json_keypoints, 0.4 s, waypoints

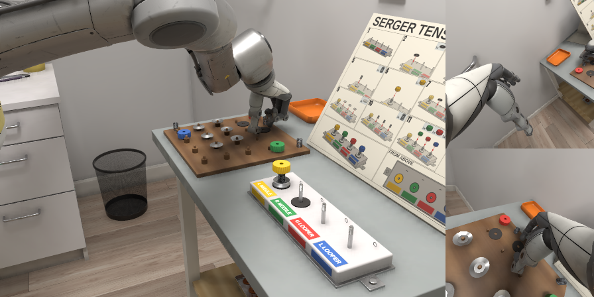R 686 16 835, -8 12 -99, 82 57 0, 19, tips 16 26 122, 17 75 124, 7 47 80, -11 43 71. L 584 339 1087, 0 0 -100, -100 0 0, 104, tips 9 10 133, 25 -112 135, 6 -113 135, -11 -113 131. Base. Camera 381 -900 1222, 20 89 -41, 97 -24 -4
{"right": {"points": [695.9, 1.4, 953.3, 670.1, 4.6, 834.6, 702.0, 26.8, 834.6], "thumb": [15.7, 26.0, 121.8], "index": [17.2, 75.3, 123.5], "middle": [7.0, 46.6, 79.9], "ring": [-10.5, 43.3, 70.8]}, "left": {"points": [583.9, 339.5, 1206.8, 521.7, 339.1, 1087.0, 645.4, 339.2, 1086.7], "thumb": [8.8, 10.0, 133.1], "index": [24.9, -112.4, 134.9], "middle": [6.5, -112.6, 135.3], "ring": [-11.3, -113.3, 131.3]}, "base": [0.0, 0.0, 0.000]}

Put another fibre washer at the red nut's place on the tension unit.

{"right": {"points": [696.1, 2.6, 951.1, 674.4, 8.8, 832.4, 697.8, 25.1, 832.4], "thumb": [16.2, 32.9, 121.8], "index": [17.9, 66.9, 123.4], "middle": [7.0, 46.6, 80.0], "ring": [-10.5, 43.6, 70.3]}, "left": {"points": [584.0, 339.2, 1206.8, 521.9, 339.0, 1086.9, 645.6, 339.1, 1086.7]}, "base": [0.1, -0.1, 0.000]}
